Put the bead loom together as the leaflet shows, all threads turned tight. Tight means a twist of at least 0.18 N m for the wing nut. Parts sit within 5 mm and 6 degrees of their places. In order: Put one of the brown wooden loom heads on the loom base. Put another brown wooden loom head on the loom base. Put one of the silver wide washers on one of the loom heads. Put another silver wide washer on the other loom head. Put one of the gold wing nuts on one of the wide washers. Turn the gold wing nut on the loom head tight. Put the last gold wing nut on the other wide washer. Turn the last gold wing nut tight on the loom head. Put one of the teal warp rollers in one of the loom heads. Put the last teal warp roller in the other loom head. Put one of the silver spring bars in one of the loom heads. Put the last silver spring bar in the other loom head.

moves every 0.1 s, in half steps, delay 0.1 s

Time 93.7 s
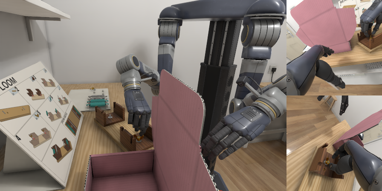C520 R497576378492599490556496417006t515531624i516562626m506543574r490541566l479539560e523560458 L550568347465593510582525552096t515512623i521394624m504394625r487393622l472396602e606570415

R495496507472390497500
R495498505472390497500
R495498505476398501500
R498498504481412508500
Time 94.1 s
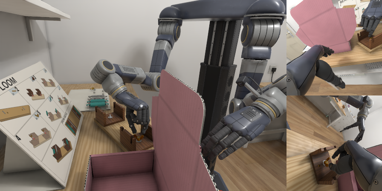C520 R497576378512595471598484489006t515531624i516562626m506543574r490541566l479539560e509550449 L550568347465593510582525552096t515512623i521394624m504394625r487393622l472396602e606570415

R500498502484424514500e449442474
R500500502488442513500e451454488
R498500504495472505500
R500500504498494502500
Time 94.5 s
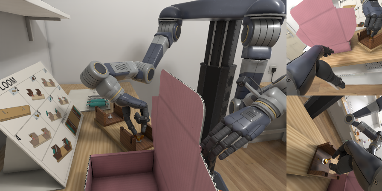C520 R497576378522593470589494546006t515531624i516562626m506543574r490541566l479539560e498539444 L550568347465593510582525552096t515512623i521394624m504394625r487393622l472396602e606570415

R502498502
hold
R502506502
R502522502
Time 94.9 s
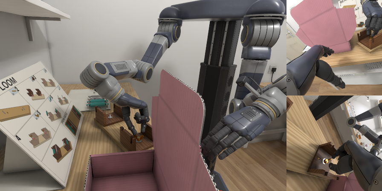C520 R497576379523593470587495548006t515531624i516562626m506543574r490541566l479539560e497538444 L550568347465593510582525552096t515512623i521394624m504394625r487393622l472396602e606570415

R502526502505520495500
R502516502514562485500
R502504502518596484500
R504498502521608490500
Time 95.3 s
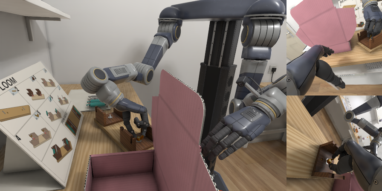C520 R497580379521593470595488528006t515531624i516563626m506543574r490541566l479539560e499543447 L550568347465593510582525552096t515512623i521394624m504394625r487393622l472396602e606570415

R506496501527610497500
R506496499528610499500
R506496497526610501500
R504498496524610503500t501501500i499499499
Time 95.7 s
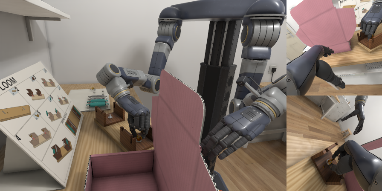C520 R497580378499598481578489438007t514530625i516563626m506543574r490541566l479539560e514560462 L550568347465593510582525552096t515512623i521394624m504394625r487393622l472396602e606570415

R504498498520610502500
R502498498514612502500t502502499
R500498498508612499500t502502500i500499500
R500498498506612499500
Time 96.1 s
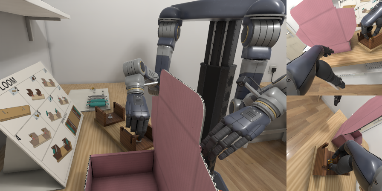C520 R497580378490600499516501401007t514531624i515563625m506543574r490541566l479539560e521564467 L550568347465593510582525552096t515512623i521394624m504394625r487393622l472396602e606570415

R500500500502612498500t501504499i500498499
R500500500496612500500t501508498i501493498m500500498r500500498l500500498
R500500502494612503500t501506499i501494499m500500497r500500497
R500500502495614506500t501507498m500500497l500500497
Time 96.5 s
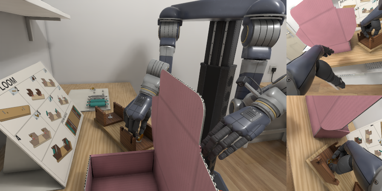C520 R497580378495600506436502423005t514532624i516561625m506543574r490541565l479539559e527564464 L550568347465593510582525552096t515512623i521394624m504394625r487393622l472396602e606570415

R502496502498570504500t501504499i500498500m500500497r500500497
R502494500502480500500t501503499m500500497l501501498
R500492502508414497500t502500500i500501500r500501498l500501498
R500486504508392497500t501496501i499505501m500500502r500500502l500500502
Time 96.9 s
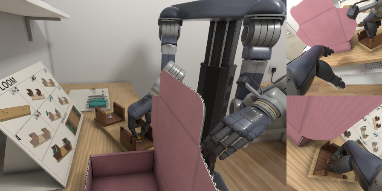C520 R497579378496600506416499445000t514536623i516557625m506543569r490541561l479540556e528563462 L550568347465593510582525552096t515512623i521394624m504394625r487393622l472396602e606570415

R502484502506388499500l500500502
R504486502502386502500
R504488504496386504500t500499500m500500502r500500502l500500502
R501492506494388501500m500500502r500500502
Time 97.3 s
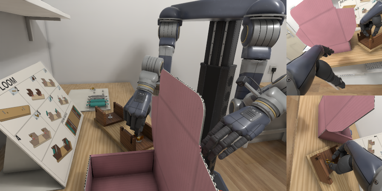C520 R497576378491599505475502403006t515532624i515562625m506543571r490540563l479540557e524564465 L550568347465593510582525552096t515512623i521394624m504394625r487393622l472396602e606570415

R499496506492388501500m500500502r500500502e464484480
R499498506484388498500m500500502l500500501
R499500508479388493500m500500501
R497498508474388495500
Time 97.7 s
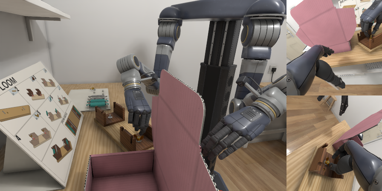C520 R497575378492599489556495417006t515532624i515562626m506543574r490540566l478539559e516561463 L550568347465593510582525552096t515512623i521394624m504394625r487393622l472396602e606570415

R495498507472388499500
R495500507474390499500
R497500506476390501500
R498500504479390512500
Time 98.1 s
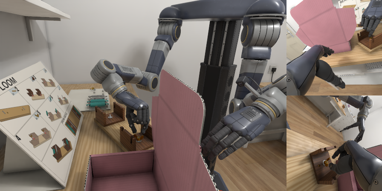C520 R497576379514594469599485499006t515532624i515562626m506543574r490540566l478539559e500547451 L550568347465593510582525552096t515512623i521394624m504394625r487393622l472396602e606570415

R498498504484414516500
R500498504491456511500
hold
R502498502500500500500
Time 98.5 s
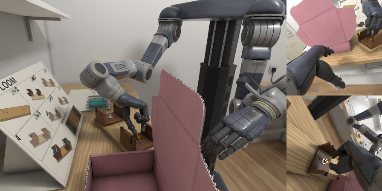C520 R497576379523592469588494548006t515532624i515562626m506543574r490540566l478539559e497538445 L550568347465593510582525552096t515512623i521394624m504394625r487393622l472396602e606570415

hold
hold
hold
hold
R502498502
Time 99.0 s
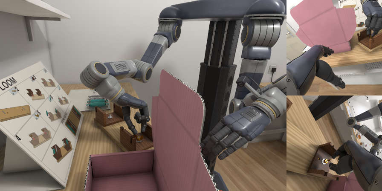C520 R497575379523593470587494548006t515532624i515562626m506543574r490540566l478539559e497538444 L550568347465593510582525552096t515512623i521394624m504394625r487393622l472396602e606570415

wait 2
R502516502
R502530502502508498500
R502524502509544491500
R502508502516586484500
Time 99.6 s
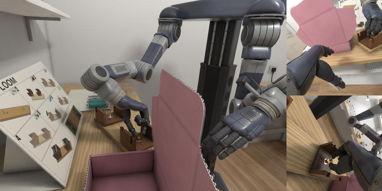C520 R497579378522593470590492542006t515532624i515562626m506543574r490540566l478539559e498542447 L550568347465593510582525552096t515512623i521394624m504394625r487393622l472396602e606570415

R504498502522606486500
R506496501525610495500
R506496499526608499500t501500500
R506496499526608501500i500499500
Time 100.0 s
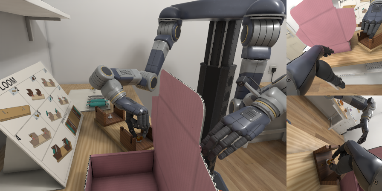C520 R497580378508596473595485474007t514531624i515563626m506543574r490540566l478539559e506554457 L550568347465593510582525552096t515512623i521394624m504394625r487393622l472396602e606570415

R506498497526610503500t502501500
R504498496522610503500
R504498498516610502500t503501500i500499499
R502498498510612499500
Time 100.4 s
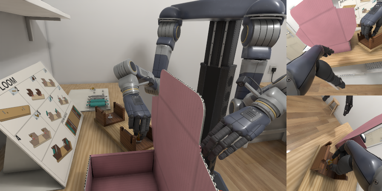C520 R497580378492599493544497410007t514531624i515563626m506543574r490540566l478539559e517563466 L550568347465593510582525552096t515512623i521394624m504394625r487393622l472396602e606570415

R502498498506612499500t503501500
R502498498504612498500
R500498500500612500500t503502500
R500498500496612502500
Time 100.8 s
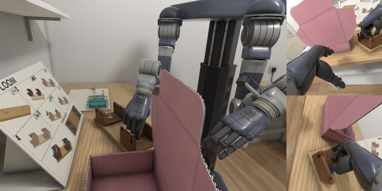C520 R497580378494600506452503412007t515531625i516562625m506543574r490540566l478539559e526564465 L550568347465593510582525552096t515512623i521394624m504394625r487393622l472396602e606570415

R502498500493612505500
R502498500495598506500i499499500
R502496500502518502500
R502492500506434499500
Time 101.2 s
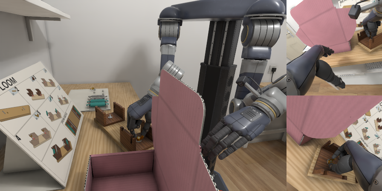C520 R497580378496600505407498464006t515531625i515562625m506543574r490540566l478539559e529560458 L550568347465593510582525552096t515512623i521394624m504394625r487393622l472396602e606570415

R502488502508396497500t502501499i500501500
R502484504506388497500t500500499
R502484502502386500500t498499500
R502486502498386504500
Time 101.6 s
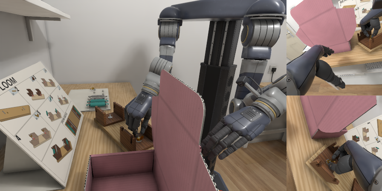C520 R497577378493600507457503410005t517532624i516562625m506543574r490540566l478539559e524564465 L550567347465593510582525552096t515512623i521394624m504394625r487393622l472396602e606570415

R502490504494386503500e474496499
R501494506492388501500
R501498506486388498500
R497498508480388496500
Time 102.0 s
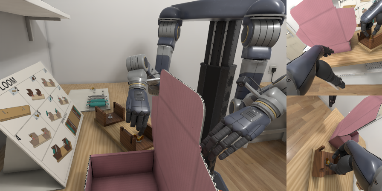C520 R497575378490599496529499404006t515531624i516562625m506543574r490540566l478539559e519563465 L550568347465593510582525552096t515512623i521394624m504394625r487393622l472396602e606570415

R495498507476388497500
R497498508474388499500
R497498506472390499500
R496500504474390499500
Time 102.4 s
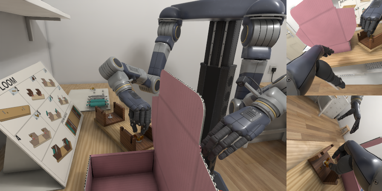C520 R497575379503597475591487460006t515531624i516562625m506543574r490540566l478539559e507556458 L550568347465593510582525552096t515512623i521394624m504394625r487393622l472396602e606570415

R498500504479390508500
R498500504480400516500
R500498504486438513500
hold
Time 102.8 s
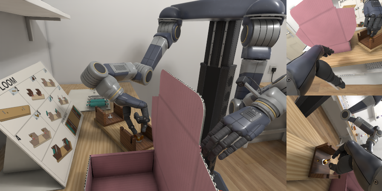C520 R497576379522593469591491540006t515531624i516562625m506543574r490540566l478539559e497540446 L550568347465593510582525552096t515512623i521394624m504394625r487393622l472396602e606570415

hold
hold
hold
hold
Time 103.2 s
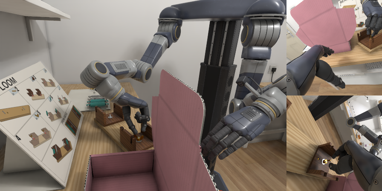C520 R497575379523592469587494548006t515531624i516562625m506543574r490540566l478539559e496538445 L550568347465593510582525552096t515512623i521394624m504394625r487393622l472396602e606570415

R500516502
R500530502502508500500
R502524502509544491500
R504508502516586482500
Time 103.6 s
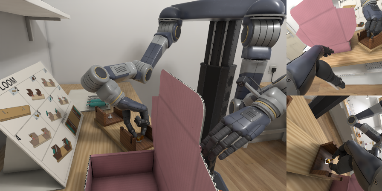C520 R497580379521593469593490535006t515531624i516562625m506543574r490540566l478539559e497542447 L550568347465593510582525552096t515512623i521394624m504394625r487393622l472396602e606570415

R504500502522606486500
R504498500525608497500
R506496499526608499500
R506496497526610499500
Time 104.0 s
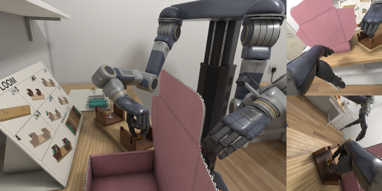C520 R497580378502597477588487454007t514531624i516563625m506543574r490540566l478539559e508557460 L550568347465593510582525552096t515512623i521394624m504394625r487393622l472396602e606570415

R504498496526610501500i499499501e560536535
R504498496524610505500t502501500
R504498498516610502500
R502498498508612499500
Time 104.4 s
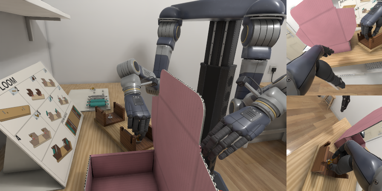C520 R497580378490599496534499406007t514530625i515563626m506543574r490540566l478539559e517563465 L550568347465593510582525552096t515512623i521394624m504394625r487393622l472396602e606570415

R500498498506612499500i500499499
R500498498504612498500
R502500500500612498500t502502500i500498499
R502500500496612502500t502502499
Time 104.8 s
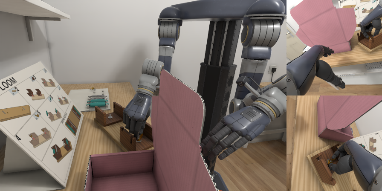C520 R497580378494600506452503412007t514531625i515563626m506543574r490540566l478539559e525564467 L550568347465593510582525552096t515512623i521394624m504394625r487393622l472396602e606570415

R500500502495612506500
R502498502495598505500
R502494500500518502500
R502492500506434499500
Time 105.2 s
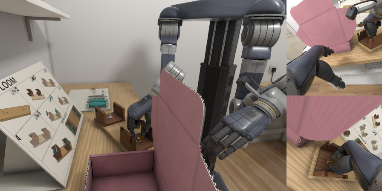C520 R497580378496600505408498460006t515531624i515561625m506543574r490540566l478539559e529561458 L550568347465593510582525552096t515512623i521394624m504394625r487393622l472396602e606570415

R500488502508396497500i500501500
R502486504508388497500
R504484502504386500500t499499500
R504486502498386504500t499499501
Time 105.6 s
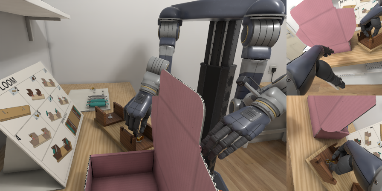C520 R497577378493600507457503410005t516532624i516562625m506543574r490540566l478539559e525563464 L550567347465593510582525552096t515512623i521394624m504394625r487393622l472396602e606570415

R502490504494386503500
R501494506492386501500
R499498506486388498500
R497500508480388496500e455474471
